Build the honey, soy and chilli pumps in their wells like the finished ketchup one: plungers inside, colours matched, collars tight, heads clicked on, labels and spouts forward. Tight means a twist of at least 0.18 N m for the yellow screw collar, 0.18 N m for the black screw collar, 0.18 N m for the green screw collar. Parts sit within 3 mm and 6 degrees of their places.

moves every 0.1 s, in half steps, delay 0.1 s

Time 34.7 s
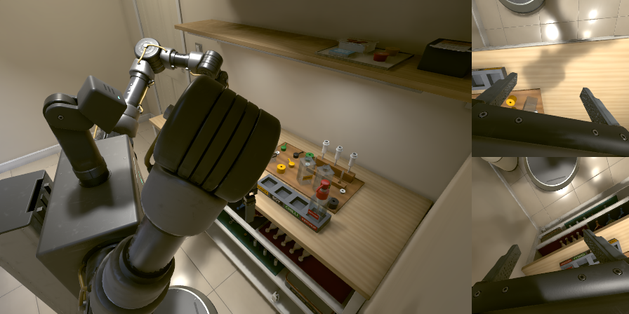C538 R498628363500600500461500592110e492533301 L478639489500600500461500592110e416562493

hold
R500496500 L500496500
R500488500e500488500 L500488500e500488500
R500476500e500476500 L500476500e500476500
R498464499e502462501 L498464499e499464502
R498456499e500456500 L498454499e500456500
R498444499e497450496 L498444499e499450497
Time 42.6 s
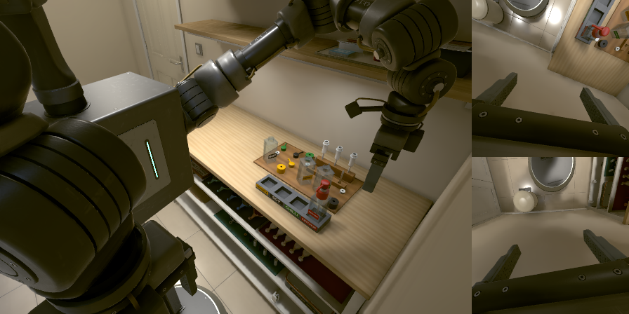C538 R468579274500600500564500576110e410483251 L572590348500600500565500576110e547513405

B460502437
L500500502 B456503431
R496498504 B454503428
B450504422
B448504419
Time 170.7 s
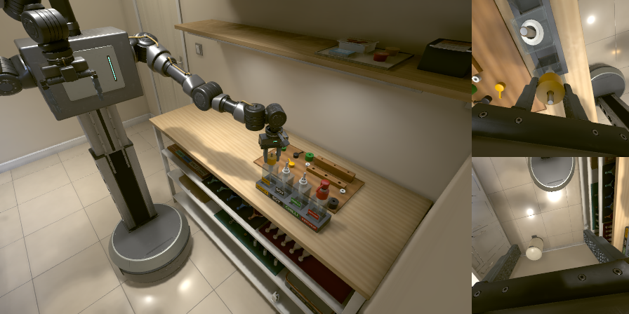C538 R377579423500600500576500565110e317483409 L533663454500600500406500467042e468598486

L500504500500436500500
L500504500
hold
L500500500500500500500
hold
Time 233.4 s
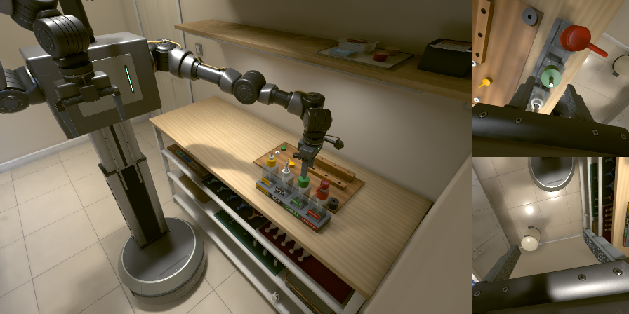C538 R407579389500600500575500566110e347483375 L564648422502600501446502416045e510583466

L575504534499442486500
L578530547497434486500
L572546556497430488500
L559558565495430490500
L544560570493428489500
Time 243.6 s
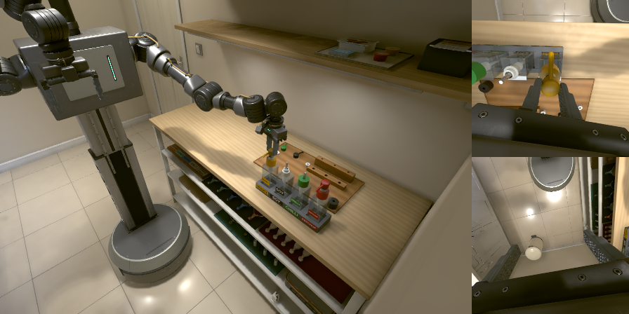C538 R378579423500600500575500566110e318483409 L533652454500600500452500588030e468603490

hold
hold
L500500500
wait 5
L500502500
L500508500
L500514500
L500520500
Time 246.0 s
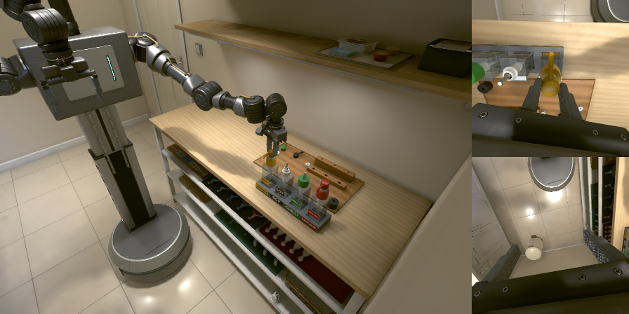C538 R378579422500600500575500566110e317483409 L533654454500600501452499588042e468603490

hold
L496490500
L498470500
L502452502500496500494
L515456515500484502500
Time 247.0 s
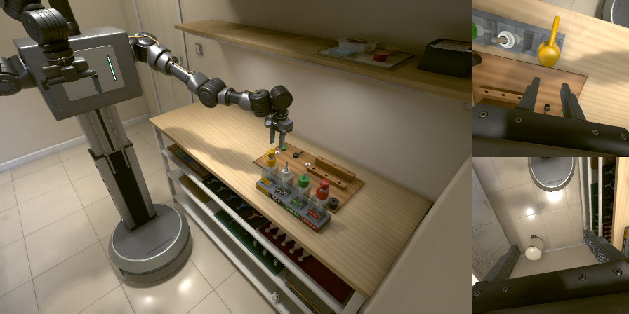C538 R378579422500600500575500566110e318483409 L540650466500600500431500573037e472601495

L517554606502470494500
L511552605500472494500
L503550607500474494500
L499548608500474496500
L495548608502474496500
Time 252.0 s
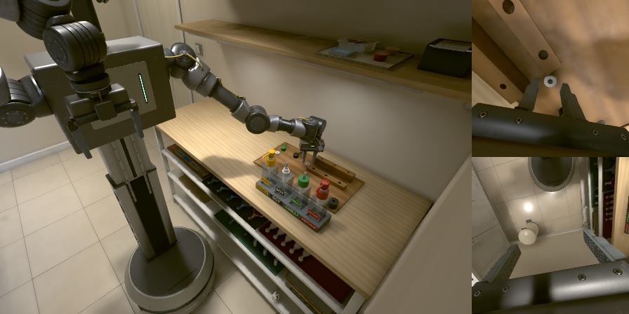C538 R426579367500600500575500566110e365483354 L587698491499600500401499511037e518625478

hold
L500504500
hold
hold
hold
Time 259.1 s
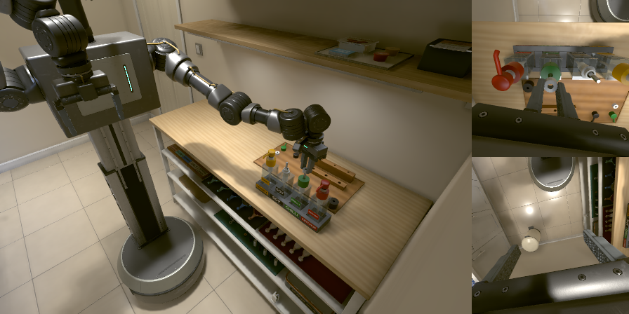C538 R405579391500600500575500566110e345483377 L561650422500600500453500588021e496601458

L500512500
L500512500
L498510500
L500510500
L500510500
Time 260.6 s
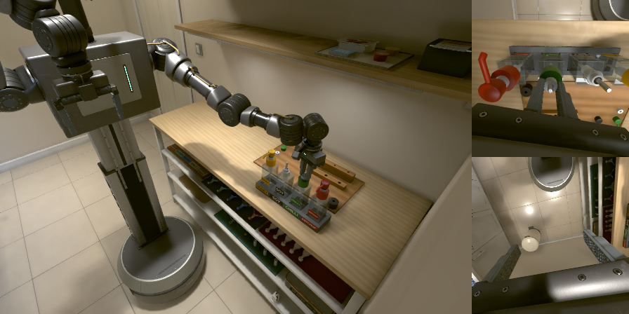C538 R405579391500600500575500566110e345483377 L561657422500600500453500588021e495603457

hold
hold
L500502500500500500514
hold
hold
hold
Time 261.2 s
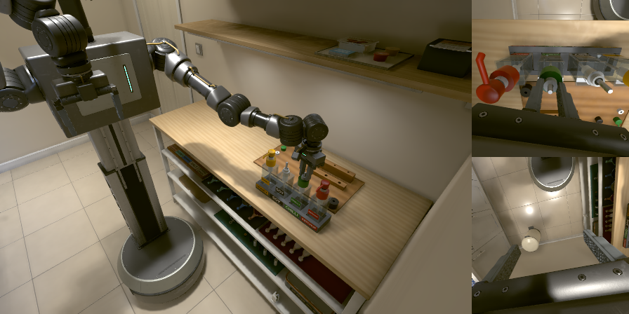C538 R405579391500600500575500566110e345483377 L561658422500600500453500588031e495603457

L500494500
L498468500
L500444502500500500510
L509444509500494500500
L518466522500486500500
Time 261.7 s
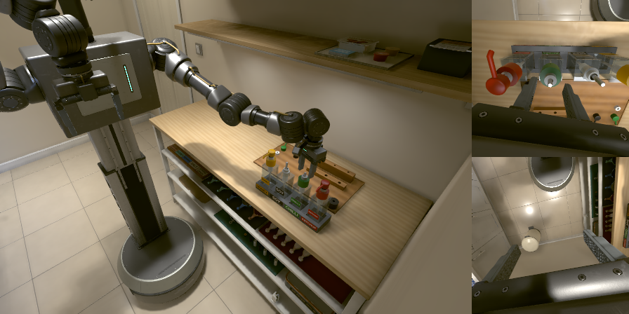C538 R405579391500600500575500566110e345483377 L562650422500600500452501588045e496601458

L531504545500482500500
L541536565500482500500
L542556582500484500500
L539562593500488498500
L532562601500492498500
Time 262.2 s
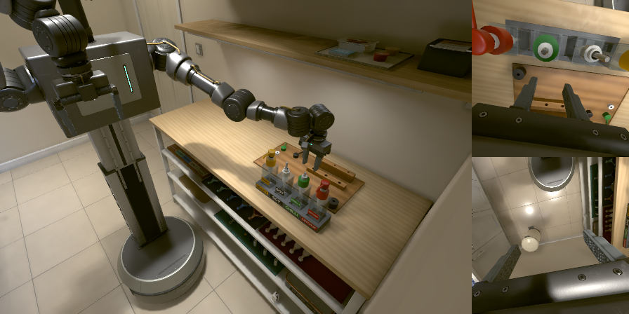C538 R405579391500600500575500566110e345483377 L570658438501600500440501580045e500602465

L526558604500494498500
L517554608500496498500
L511550609500498496500
L507546615500498496500
L501542616
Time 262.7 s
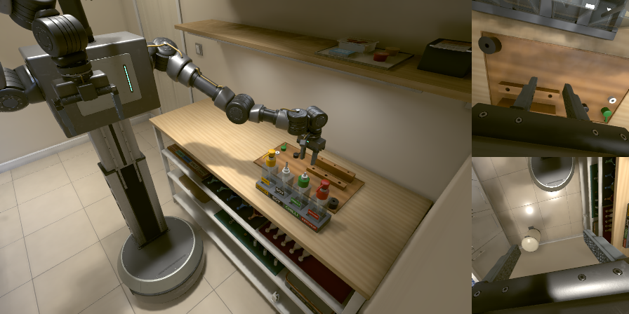C538 R405579391500600500575500566110e345483377 L574670462502600499438502578045e501611477

L495538616
L491534616
L485530617500500498500
L481526617
L477524617500500500500
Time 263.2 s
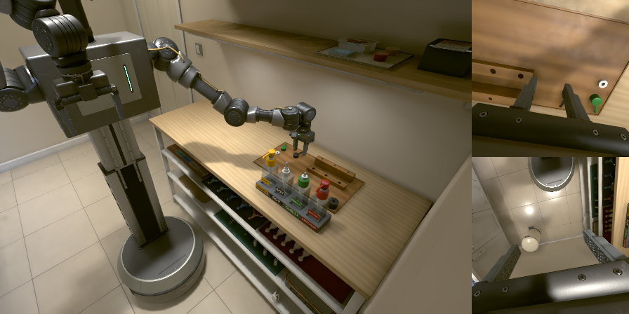C538 R405579391500600500575500566110e345483377 L573679491504600499437503578045e497624493

L474522618
L472520618500498502500
L469520614502496504500
L470516602502494506500
L473512582504492506500
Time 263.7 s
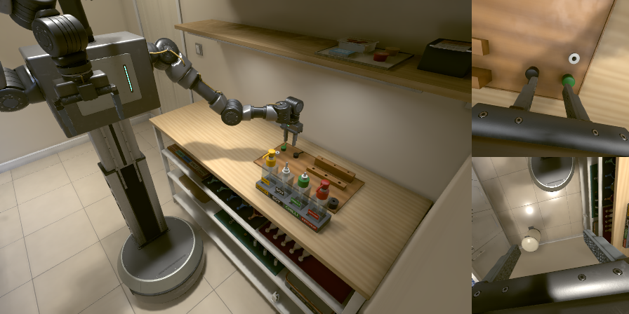C538 R405579391500600500575500566110e345483377 L565684521502600499436502577045e491632512

L484508549502494504500
L494504520
L500500502
hold
hold
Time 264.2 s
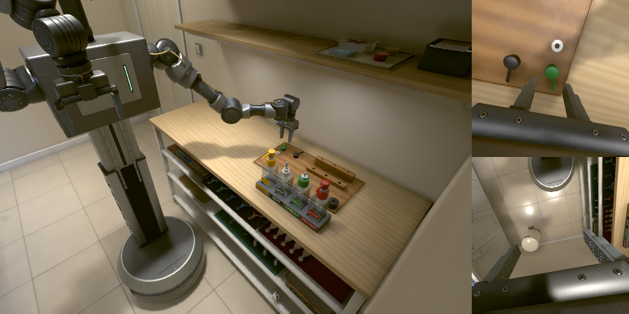C538 R405579391500600500575500566110e345483377 L563685528500600500434500575045e490632515

L496522500500504500500
L494546498500506500500
L492564495500506500500
L496564498502506500500
L498554500
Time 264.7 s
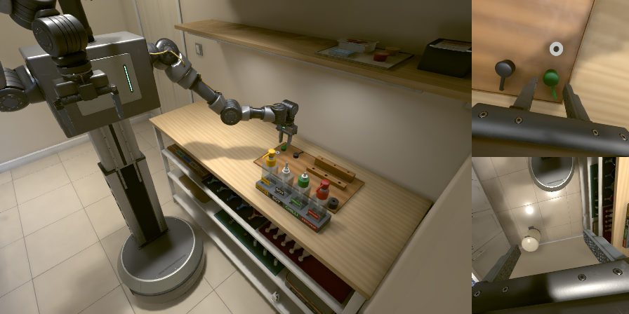C538 R405579391500600500575500566110e345483377 L562696527500600500437500578045e490633512

L500534500
L500516500
hold
hold
hold
L500500500500500500475
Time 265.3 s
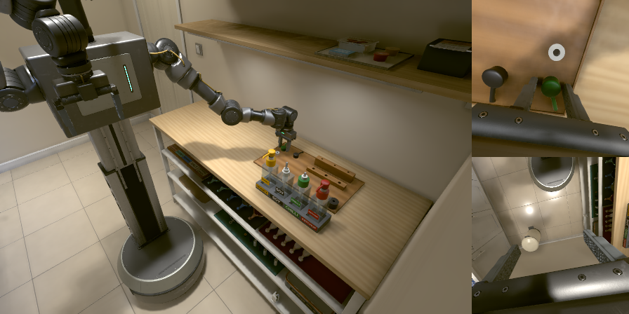C538 R405579391500600500575500566110e345483377 L562701527500600501437499578045e490633511

hold
hold
hold
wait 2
L500496500
L500478500500508500500
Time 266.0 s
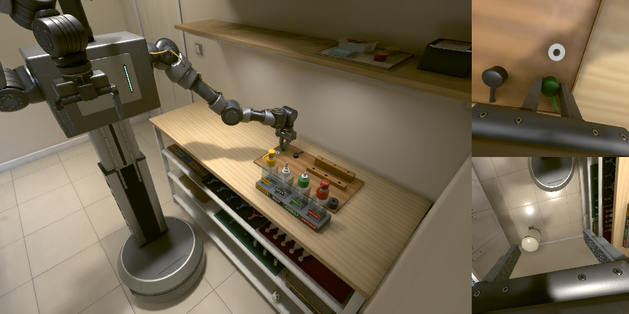C538 R405579391500600500575500566110e345483377 L562701527500600501437499578030e490633511

L502460496500520500500
L512452481502542500500
L521456462504560500500
L529460442504572500500
L534464426502576500500
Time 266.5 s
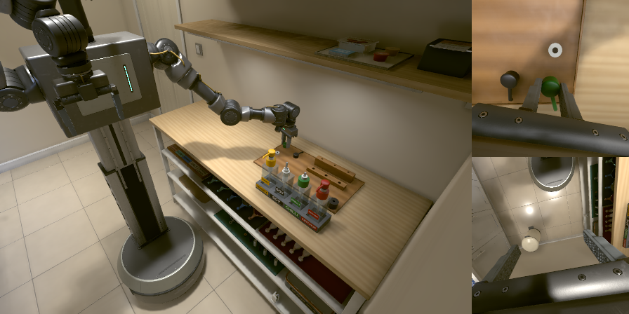C538 R405579391500600500575500566110e345483377 L565692523500600503464497593030e490633511

L537464413500578500500
L536464407500576500500
L532460402500576502500
L530458398500576502500
L526458398500576502500
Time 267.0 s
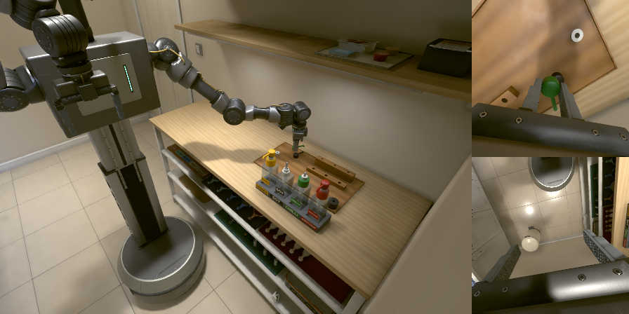C538 R405579391500600500575500566110e345483377 L574683501501600504529496596030e496626502

L525458394500576500500
L520456395498576500500
L516452395498576502500
L510450396498574502500
L504450396500574502500
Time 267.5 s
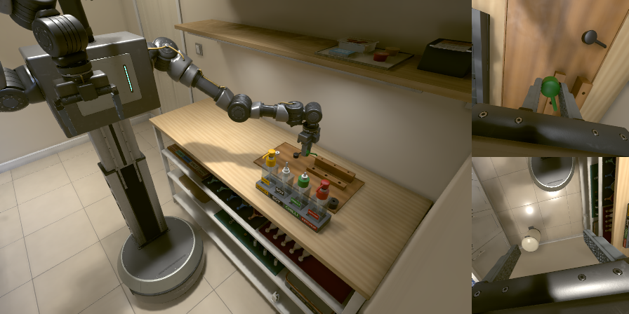C538 R405579391500600500575500566110e345483377 L579672475502600502581497559030e503615490

L500450398500576500500
L496448401498576500500
L492448403498576500500
L486448405498576502500
L479448410500576502500
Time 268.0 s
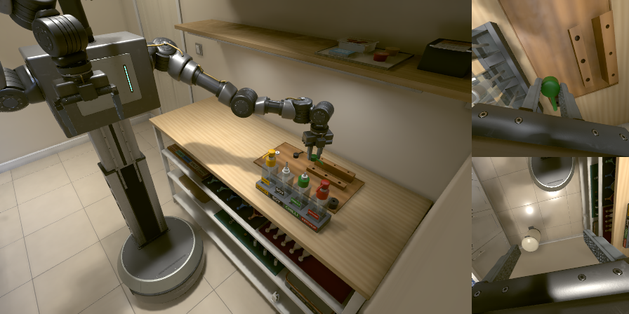C538 R405579391500600500575500566110e345483377 L579661453502600501600498504030e505606481

L473450414500574500500
L468454419500574500500
L464454425498576500500
L457460434500576502500e487490463
L454470446500572502500e483502465
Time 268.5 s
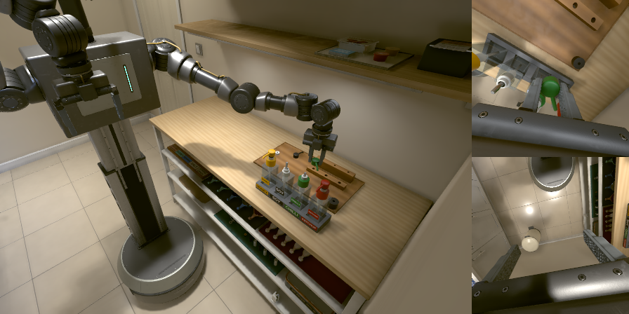C538 R405579391500600500575500566110e345483377 L572649432502600500582498443030e506597471

L455484456502570502500e484504473
L460496469500566502500e487504481
L471512482500554502500e495502492
L481522490500540502500
L492520499502522500500
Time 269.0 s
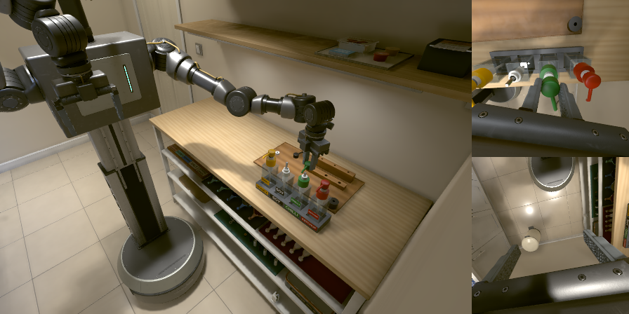C538 R405579391500600500575500566110e345483377 L562646422500600499535499406030e502598465

hold
hold
hold
L498500500
L498504498
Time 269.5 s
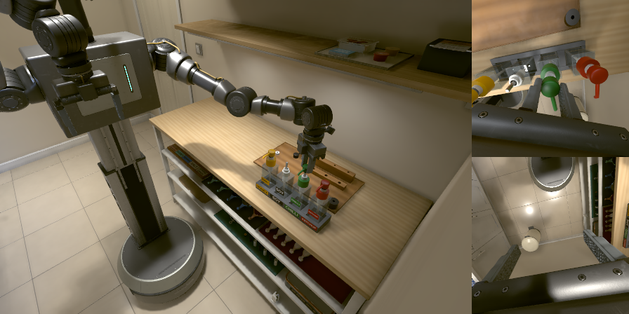C538 R405579391500600500575500566110e345483377 L561648422500600500529500404030e502598465

L498508498500502500500
L498510498
L498510500
L498508500
L498508500
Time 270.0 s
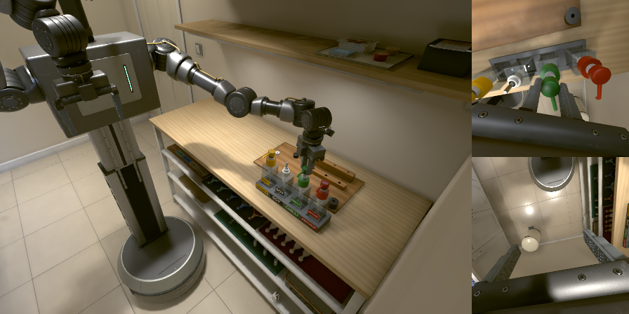C538 R405579391500600500575500566110e345483377 L561650422500600500528500404030e502598465

L500508500
L500510500
L500510500
L500510500
hold
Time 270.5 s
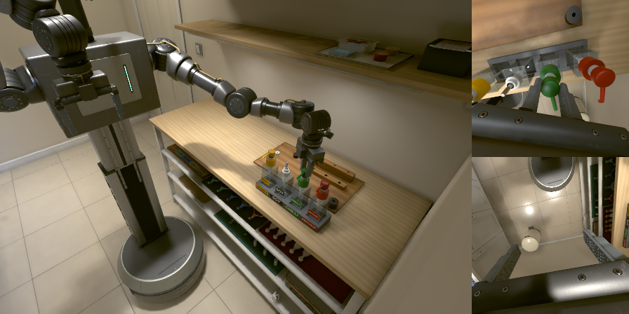C538 R405579391500600500575500566110e345483377 L561652422500600500528500404030e502599465

L500500500
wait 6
L500504500
L500508500
L500514500
L500520500
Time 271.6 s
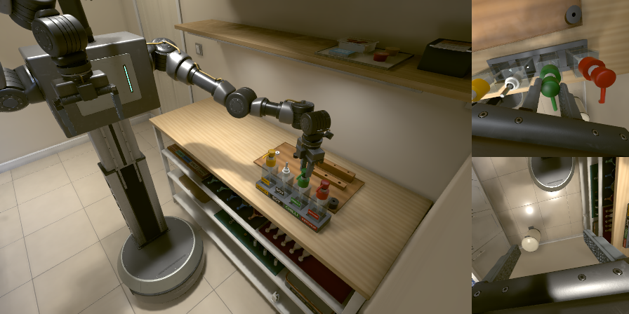C538 R405579391500600500575500566110e345483377 L561653422501600500528500404030e502599466

L500526500
L500530500500500502500
L500534500
L500536500
L502536500
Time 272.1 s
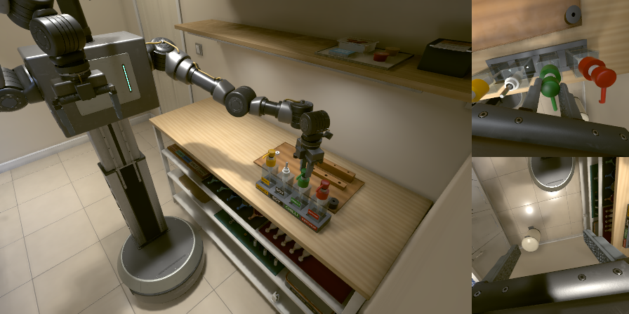C538 R404579391500600500575500566110e345483377 L561653422501600499528499404030e502599466

hold
hold
L504510498
L502514500502500502513
L502514500
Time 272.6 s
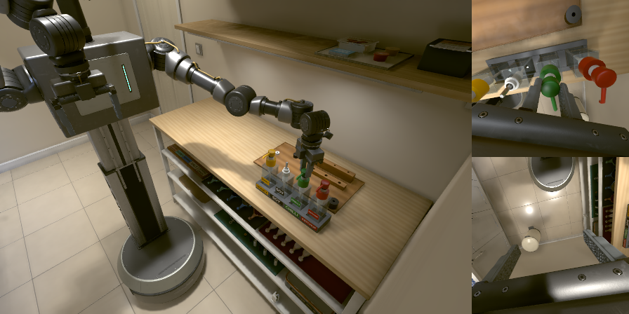C538 R404579391500600500575500566110e345483377 L560653422501600499528499404030e503598466

hold
hold
L494490502
L496470500500500502500
L502452500500498506514
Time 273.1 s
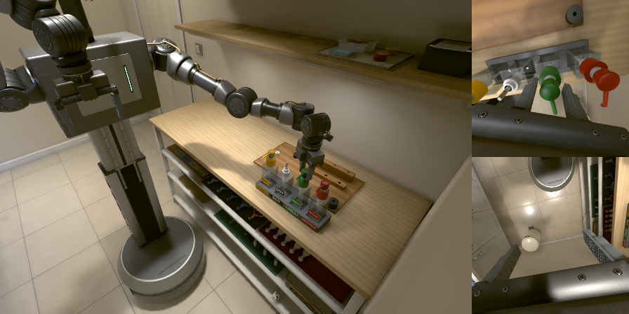C538 R405579391500600500575500566110e345483377 L561654422500600500528500404043e502599466

L507446511499494518500
L508456527500488528500
L512468555501480532500
L518488582502476530500
L520516600502472522500e524494552
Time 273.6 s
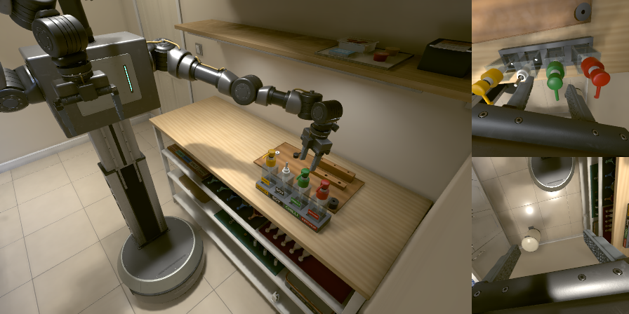C538 R405579390500600500575500566110e345483377 L562644426484599499535505406057e508585467

L518538602505472514500e514530555
L513554593508472505500e506556555
L506554577508474501500e498560546
L500538548504482498500e498544530
hold
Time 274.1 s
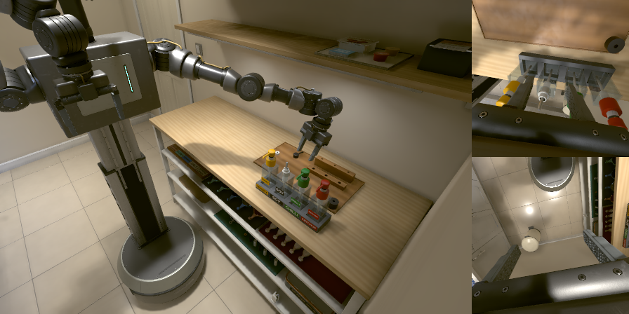C538 R405579391500600500575500566110e345483377 L566654450473596498556513418057e511593481

hold
hold
hold
hold
hold
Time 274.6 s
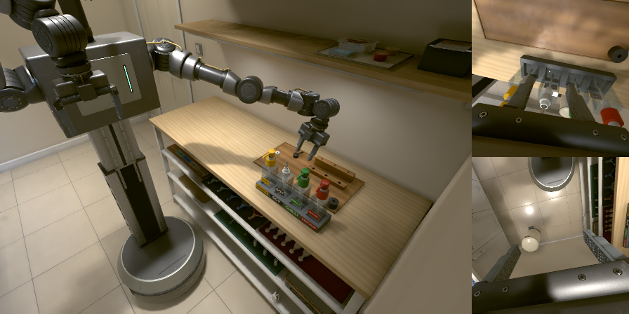C538 R405579391500600500575500566110e345483377 L565654451474597497557513419057e511593482

B507500500
B519500500
B532500500
B543500500
B552500500
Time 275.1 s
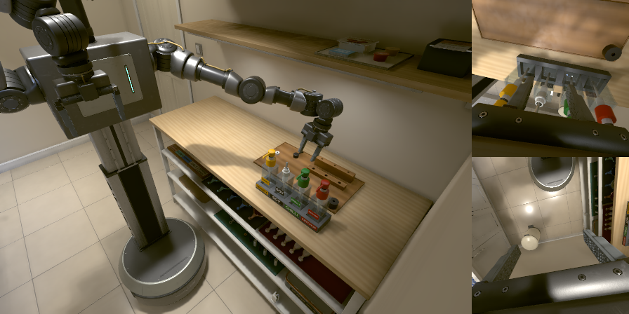C538 R410578385500600499575500566110e353483368 L571653445475597497557512419057e519593473

B558500500
B562500500
B560500500
B556500500
B551500500
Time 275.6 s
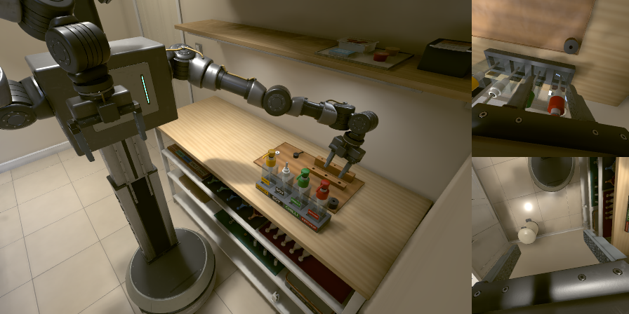C538 R432579360500600500575500566110e373483344 L592655421474597497557513419057e540593449

B542500500
B530500500
B517500500
hold
hold
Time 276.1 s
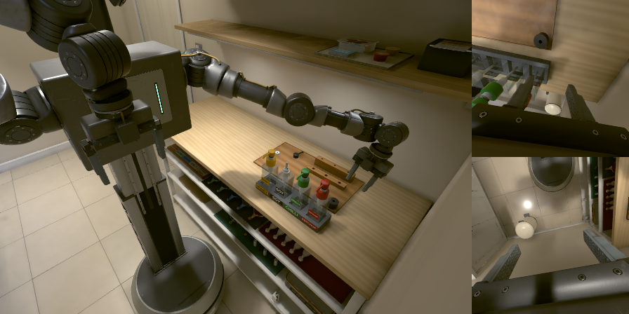C538 R444579346499600501575500566110e383483334 L604655407474596498557514419057e549593438

hold
hold
hold
hold
hold
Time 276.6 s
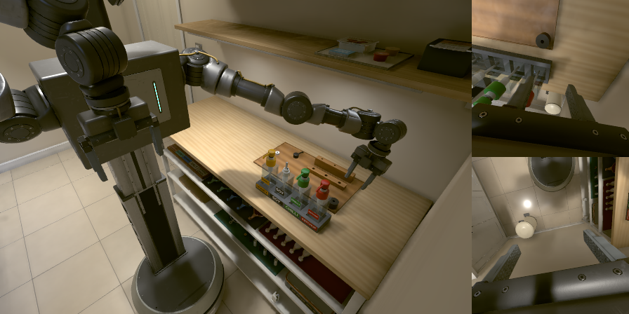C538 R442579348500600500575500566110e382483334 L603654409474597497557513419057e549593439

hold
hold
L492496505500516506500
L485500507499528512500
L473520516499516516500
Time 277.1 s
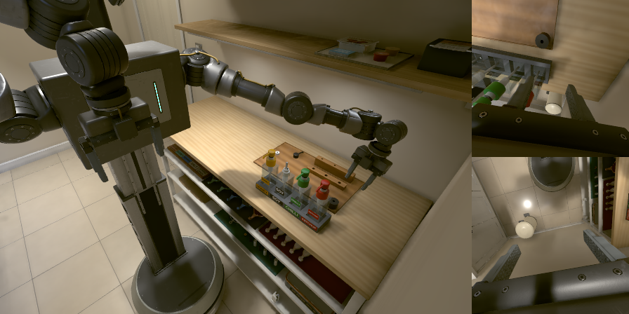C538 R442579348500600500575500566110e382483334 L602654409472596499552514416057e550590438

L462542523501490514500
L463564533503460510500
L471574534508440503500
L483578535510432495500
L491576531513432489500
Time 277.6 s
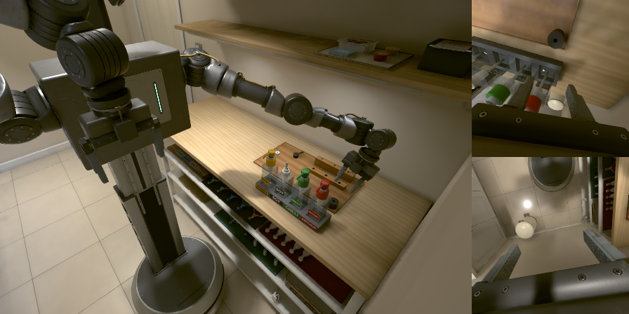C538 R443579348500600500575500566110e382483334 L595667415465594494568521430057e547601446

L502570530515436483500
L506562527518442479500
L510550525518450475500
L512538523516458471500
L511524517514468473500
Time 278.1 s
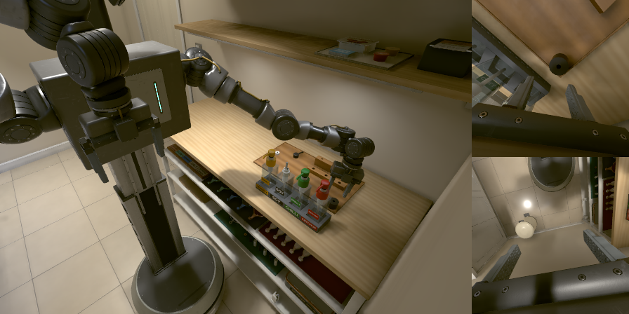C538 R443579347500600500575500566110e382483334 L596682422485599494596512474057e537620449

L509512511512476475500
L506504504507486485500
hold
L500500500
hold
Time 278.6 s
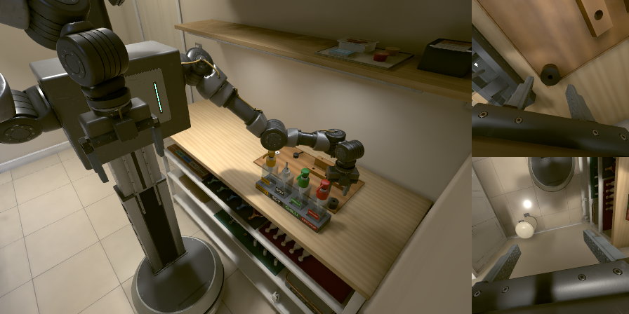C538 R443579347500600500575500566110e382483334 L598685424500600500599500488057e532627450

hold
L500522498
L500546494502500500500
L500566496
L500568498
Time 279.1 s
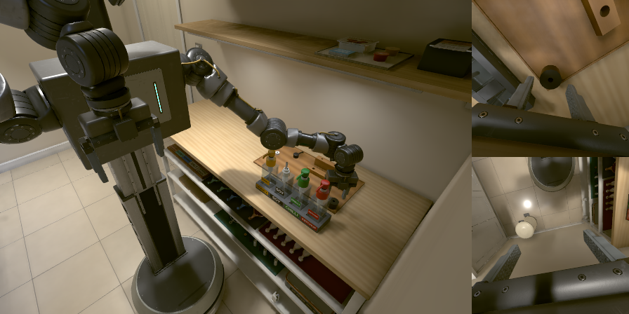C538 R443579347500600500575500566110e382483334 L597691423500600500599500488057e533626451

L500554500
L500536500
L502516500
L500506500
hold
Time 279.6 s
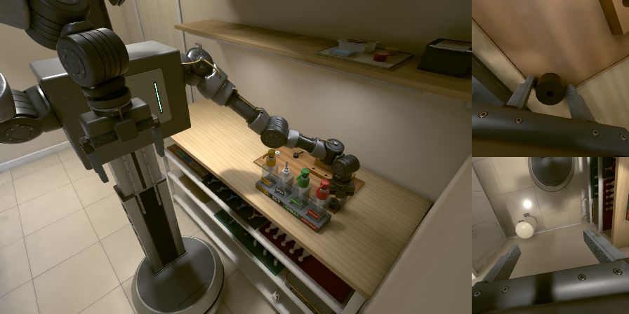C538 R443579347500600500575500566110e382483334 L598701423500600500599500488057e534625453

hold
hold
L500500500500500500476
hold
hold
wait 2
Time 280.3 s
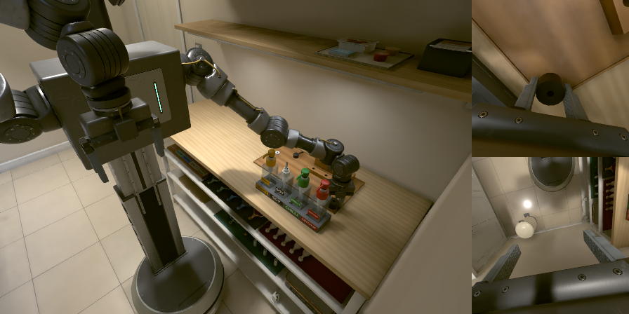C538 R443579347500600500575500566110e382483334 L598701423500600500599500488042e534625453

hold
L500488500500496500500
L500470500500492502500
L506454496502478504500
L517446491504460506500
L528442482506444506500
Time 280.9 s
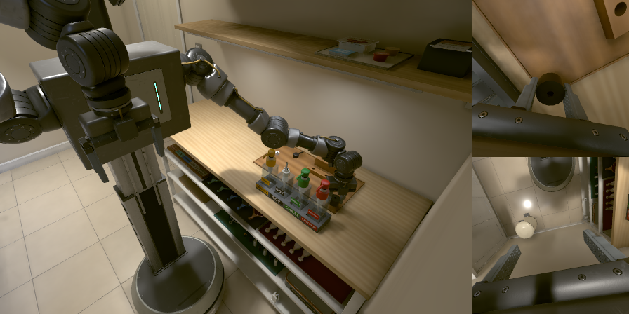C538 R443579348500600500575500566110e382483334 L599695423498600501600502498042e534625452

L534442473506436504500
L539442465504434502500
L539442459504434500500
L538442457504434498500
L534442453502434498500
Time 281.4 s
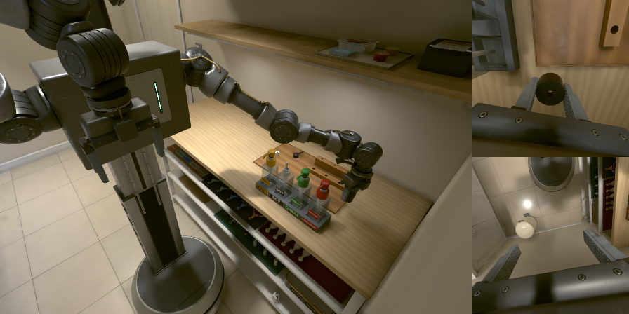C538 R443579347500600500575500566110e382483334 L607681415494600502586504551042e540613444

L528442450502436496500
L524442450502434496500
L516446453502438496500
L511450457500442496500
L505464466500456496500
